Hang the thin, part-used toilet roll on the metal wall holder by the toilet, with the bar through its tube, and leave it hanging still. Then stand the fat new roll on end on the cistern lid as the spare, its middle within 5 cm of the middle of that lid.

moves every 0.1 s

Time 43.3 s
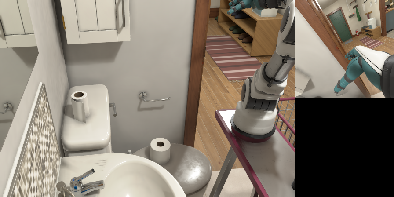C533 R586590556417551523528503596096t515488623i521606624m504606625r487607622e598560426

R501499500
R495502500498498500500
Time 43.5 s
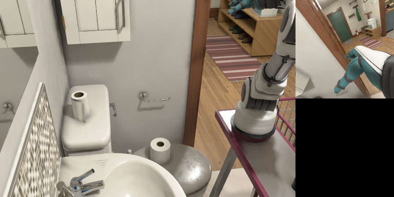C533 R586590556417551523528503596096t515488623i521606624m504606625r487607622e598560426

R486507500496494501500
R474513500494490500500
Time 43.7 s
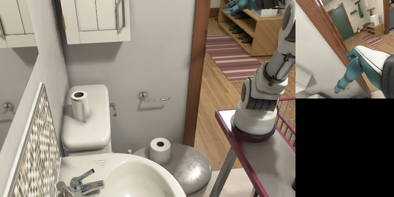C533 R582592556416552516523507597096t515488623i521606624m504606625r487607622e599559427

R463519501492487498500e509488519
R455522501492486496500e508486523
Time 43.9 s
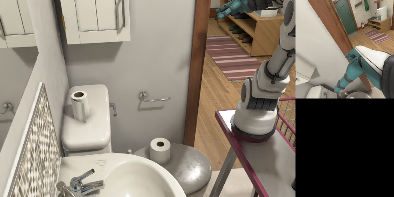C533 R573597556416554504513512598096t515488623i521606624m504606625r487607622e601557431

R453523500493486495500e508487524
R453523497494487495500e507488523
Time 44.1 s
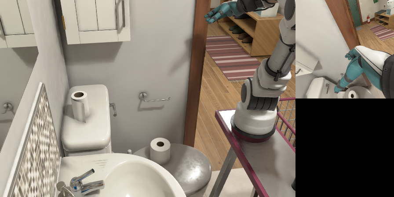C533 R562603555419558493503517598096t515488623i521606624m504606625r487607622e603554436

R454522496494490495500e504490521
R454522493494492496500e502491520
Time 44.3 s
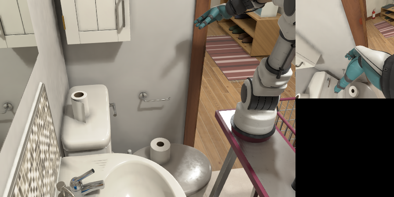C533 R552608554422560485497522598096t515488623i521606624m504606625r487607622e604552441

R453522491495493496500e501492519
R454522489496495497500e500493518
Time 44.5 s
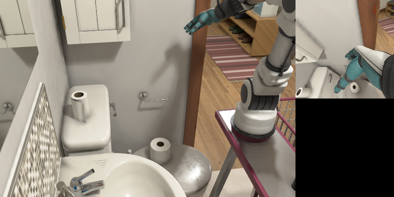C533 R541613552424562478493525597096t515488623i521606624m504606625r487607622e604550445

R454522488496496497500e500493518
R455522487498498497500e499494518
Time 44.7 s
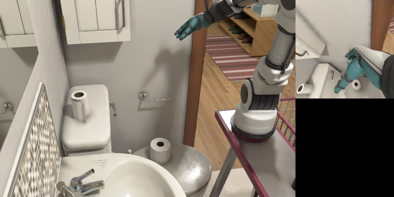C533 R532618549427563475491528596096t515488623i521606624m504606625r487607622e604549449

R455522486500499497500e498494518
R454523484501499497500e497494520
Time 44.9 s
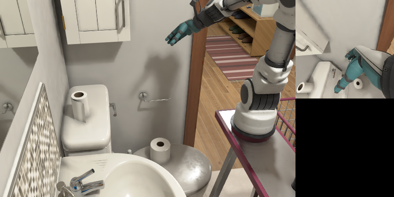C533 R521624546428565474491528596096t515488623i521606624m504606625r487607622e604547453

R456522484503500498500e496494522
R456522483504501499500e496494525
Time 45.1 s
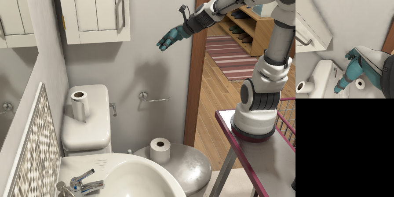C533 R512629542430567476492526596096t515488623i521606624m504606625r487607622e603546457

R456522481505501499500
R462519481505501500500
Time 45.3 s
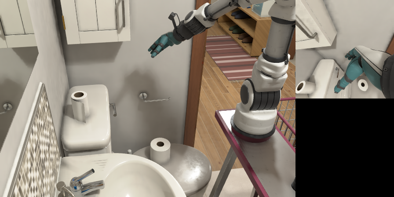C533 R502634538430568478492523597096t515488623i521606624m504606625r487607622e602545464

R470515483504502501500
R476512485503502502500e499496541
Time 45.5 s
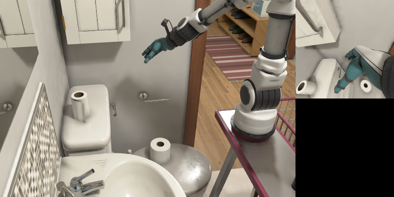C533 R496637535429568481494520598096t515488623i521606624m504606625r487607622e601543472

R475512484503502502500e494498544
R467517478504502503500
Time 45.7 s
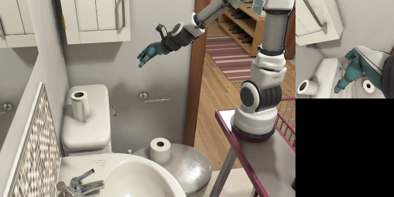C533 R490641532428567484495518598096t515488623i521606624m504606625r487607622e600543481

R462520473504503506500
R461521472503503508500
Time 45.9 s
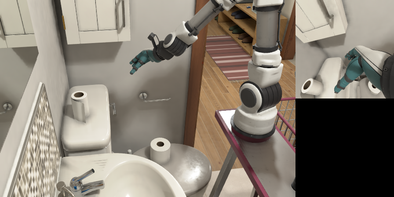C533 R481645526425565487496515599096t515488623i521606624m504606625r487607622e594544492

R461522471503503510500
R460523471504504513500e438528558
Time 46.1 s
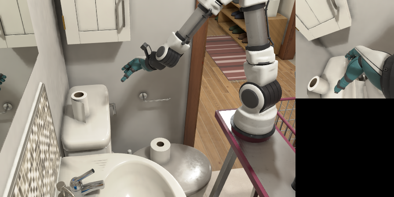C533 R473650520420559491497512599096t515488623i521606624m504606625r487607622e583547504

R461523473504504515500
R461524473506504517500
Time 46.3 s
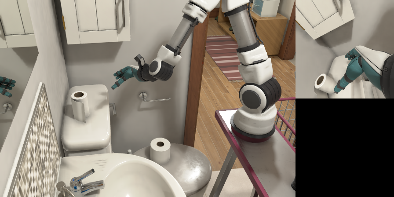C533 R464655514414550495499509600096t515488623i521606624m504606625r487607622e568555514

R463524474507504517500
R466524477507503515500
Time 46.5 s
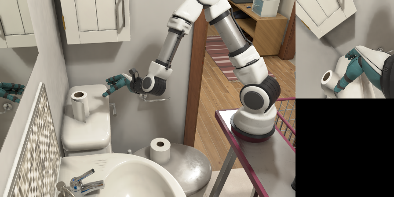C533 R455661509408540500501504600096t515488623i521606624m504606625r487607622e552565518

R473520483506503512500
R481515491504502507500e464532501
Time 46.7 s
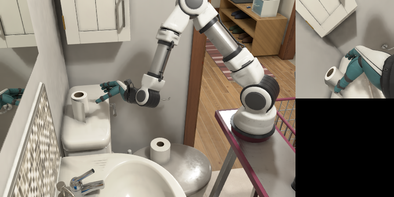C533 R450665506406533503503500600096t515488623i521606624m504606625r487607622e540574518

R488509497501501504500
R494503499
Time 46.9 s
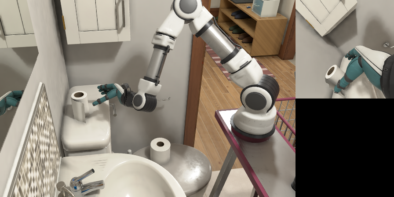C533 R447666506405531503504500600096t515488623i521606624m504606625r487607622e535578519

R499500499
hold
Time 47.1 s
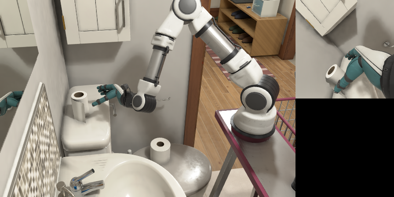C533 R447667505405531503503500600096t515488623i521606624m504606625r487607622e535579519

R501498500
hold
hold
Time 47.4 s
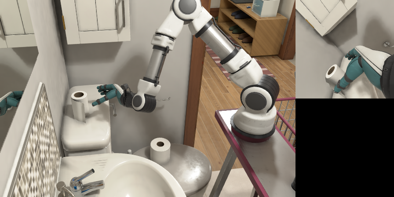C533 R447667505405531503504500600096t515488623i521606624m504606625r487607622e535579519

R502497499
R502496499
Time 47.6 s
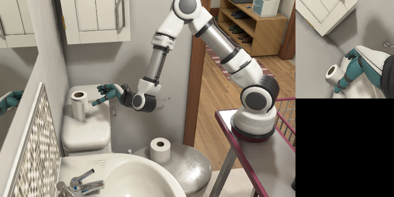C533 R447666505405531503504500600096t515488623i521606624m504606625r487607622e535579519

hold
hold
hold
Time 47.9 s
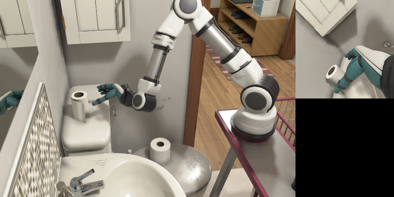C533 R447666505405531503504500600096t515488623i521606624m504606625r487607622e535578519

R492502500t500505501i500495501m500495500r500495500
R482506501
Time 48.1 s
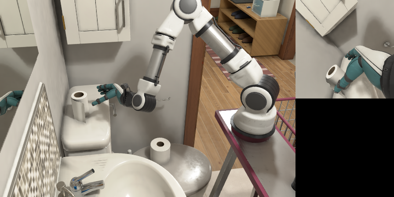C533 R446667506405531503503500600096t515489623i521604625m504605625r488606622e534579519

R472511502i500495501m500495500r500495500
R467513502t500504501m500499500
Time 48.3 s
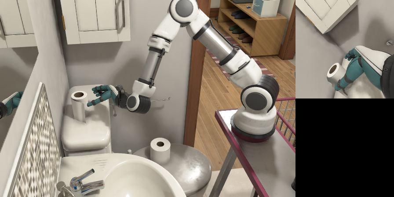C533 R440669506405531503504500600093t515493624i521600625m504602625r488602622e531583519

R469512501t500501500m500498500e482523502
R475509502r500499500e486519503
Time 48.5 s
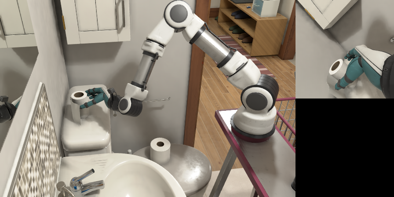C533 R433672506405531503504500600091t515494625i521600626m504601625r488601622e527588519

R482506502e490514501
R487504500e493510500
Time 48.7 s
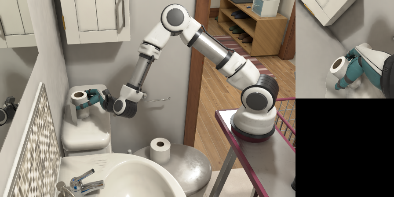C533 R428674507405531504504500600091t515494624i521600626m504600625r488600622e525591519

R494501499
hold
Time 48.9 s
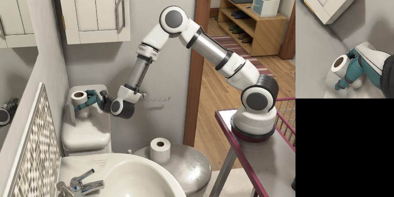C533 R426675507405531503504500600091t515494624i521600626m504600625r488600622e524592519

hold
hold
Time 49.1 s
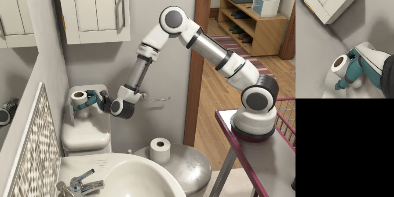C533 R426675507405531503504500600091t515494624i521600626m504600625r488600622e524592519

hold
hold
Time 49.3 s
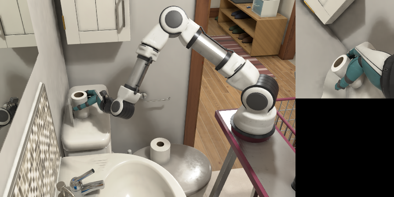C533 R426675507405531503504500600091t515494624i521600626m504600625r488600622e524592519

hold
hold
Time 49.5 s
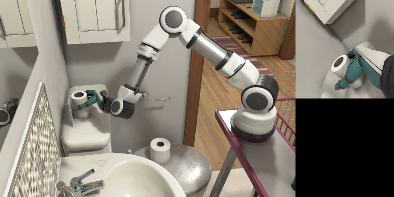C533 R426675507405531503504500600091t515494624i521600626m504600625r488600622e524592519

hold
Rt500506500i500496500m500495500r500495500
hold
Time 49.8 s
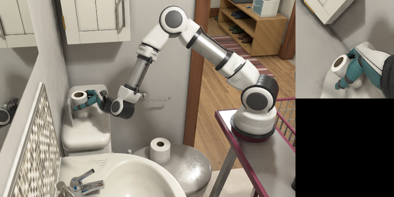C533 R426675507405531503504500600085t515497624i521597626m504597625r488598622e524592519

Rt500506500i500496500m500495500r500495500
Rt500506500i500496500m500495500r500495500
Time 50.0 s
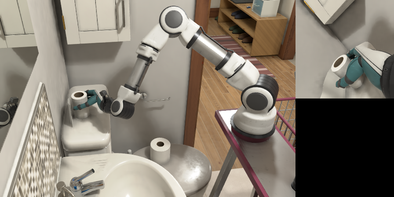C533 R426675507405531503504500600079t515500624i521595626m504595625r488595622e524592519

Rt500506500i500496500m500495500r500495500
Rt500506500i500496500m500495500r500495500
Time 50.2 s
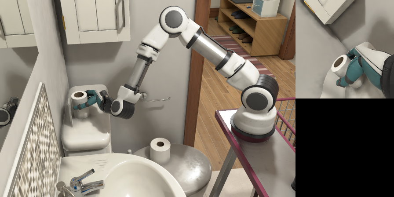C533 R426675507405531503504500600072t515504624i521592626m504591625r488591622e524592519

Rt500505500i500496500m500495500r500495500
Rt500505500i500496500m500495500r500495500
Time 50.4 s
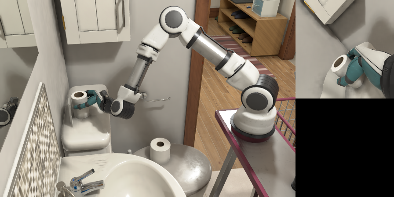C533 R426675507405531503504500600067t515507624i521590626m504588625r488588622e524592519

Rt500505500i500496500m500495500r500495500
Rt500505500i500496500m500495500r500495500
Rt500499500i500496500m499500500r500495500
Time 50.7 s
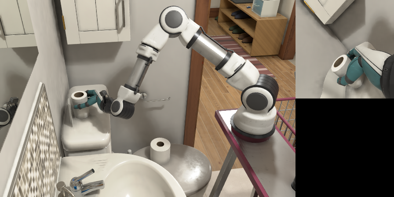C533 R426675507405531503504500600062t515509624i521586626m504585625r488585622e524592519

Ri500496500m500501500r500501500
Ri500496500r500501500
Ri500496500
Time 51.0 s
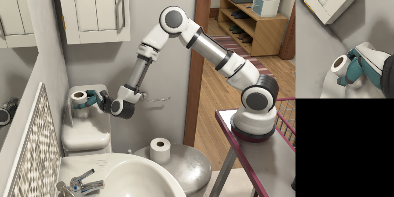C533 R426675507405531503504500600062t515507624i521583626m504586625r488585622e524592519

Rt500501500i500501500
Rt500507500i500498500m500498500r500499500
Rt500512500i500496500m500497500
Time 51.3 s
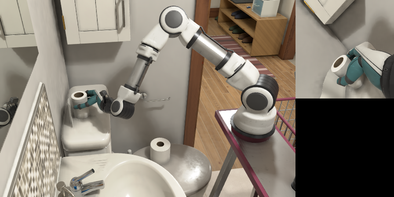C533 R426675507405531503504500600062t515508624i521583626m504586625r488585622e524592519

Rt500514499i500493499m500496499r500498500
Ri500492499
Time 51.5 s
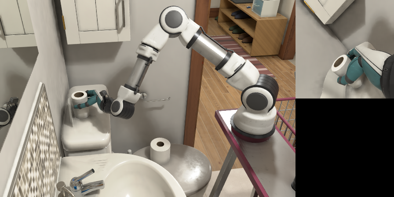C533 R426675507405531503504500600058t515511624i521583626m504585625r488585622e524592519

Rt500513499i500491499m500495499r500497500
Rm500495500
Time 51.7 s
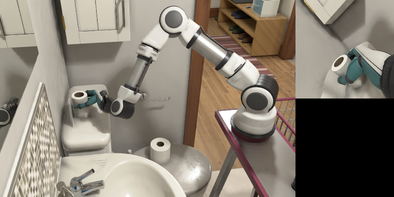C533 R426675507405531503504500600057t515511624i521582625m504584625r488585622e524592519

Rm500495500
Rr500497500
